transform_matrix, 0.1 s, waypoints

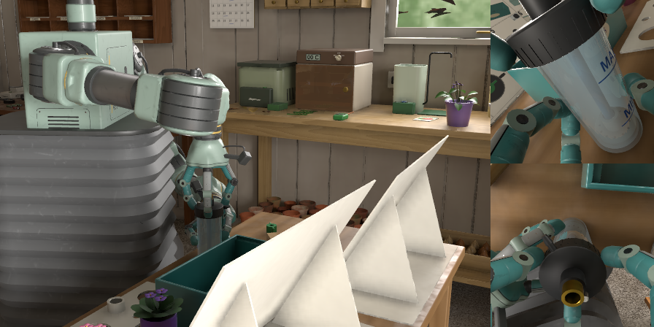R 330 -145 132, 0 0 -100, -81 -59 0, 60, tips 0 -38 147, 34 19 147, -32 19 147. L 356 -133 51, 25 -95 -17, -97 -26 1, 31, tips 0 59 146, 6 -4 147, -4 -4 147. Base. Camera 506 -1334 515, -8 97 -23, 100 8 0
right matrix: 0.592 -0.806 -0.002 0.330 -0.806 -0.592 -0.001 -0.145 0.000 0.002 -1.000 0.132; gripper: 0.060; thumb: 0.000 -0.038 0.147; index: 0.034 0.019 0.147; middle: -0.032 0.019 0.147
left matrix: 0.053 -0.967 0.250 0.356 -0.158 -0.256 -0.954 -0.133 0.986 0.011 -0.166 0.051; gripper: 0.031; thumb: 0.000 0.059 0.146; index: 0.006 -0.004 0.147; middle: -0.004 -0.004 0.147
base: 0.000 0.000 0.000

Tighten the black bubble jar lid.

right matrix: 0.313 -0.950 -0.003 0.329 -0.950 -0.313 0.001 -0.145 -0.002 0.003 -1.000 0.130; gripper: 0.041; thumb: 0.000 -0.016 0.140; index: 0.007 0.004 0.136; middle: -0.007 0.004 0.136
left matrix: 0.046 -0.967 0.252 0.355 -0.170 -0.256 -0.951 -0.132 0.984 0.001 -0.176 0.045; gripper: 0.041; thumb: 0.000 0.026 0.141; index: -0.026 0.015 0.119; middle: 0.027 0.015 0.119
